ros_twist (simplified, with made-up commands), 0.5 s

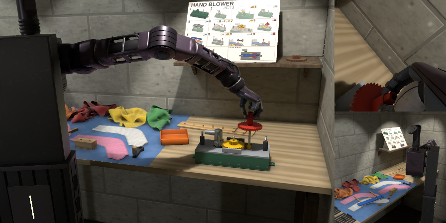R 47 -755 186, -1 -2 -100, -13 -99 2, 13, tips 12 24 104, 20 49 105, 6 51 105, -8 36 47, -18 35 42. Base. Camera -1137 -422 579, 96 -2 -29, -3 -100 -4

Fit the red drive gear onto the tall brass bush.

twist: {linear: {x: 0.001, y: 0.000, z: -0.009}, angular: {x: 0.00, y: 0.00, z: 0.00}}
gripper: {position: 0.000}
thumb: {thumb_x: 0.000, thumb_y: 0.000, thumb_z: 0.000}
index: {index_x: 0.000, index_y: 0.000, index_z: 0.000}
middle: {middle_x: 0.000, middle_y: 0.000, middle_z: 0.000}
ring: {ring_x: 0.000, ring_y: 0.000, ring_z: 0.000}
little: {little_x: 0.000, little_y: 0.000, little_z: 0.000}
cmd_vel: {linear: {x: 0.000, y: 0.000}, angular: {z: 0.000}}
